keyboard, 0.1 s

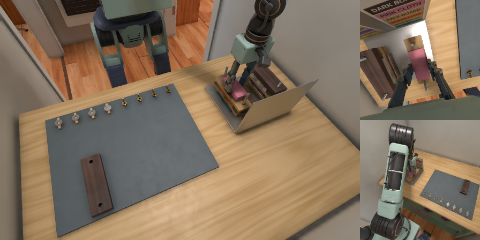R 222 502 474, -1 100 0, -91 -1 -40, 44. Base. Camera 605, 4 84 53, 100 -5 0

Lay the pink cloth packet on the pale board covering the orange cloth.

> f3 x7
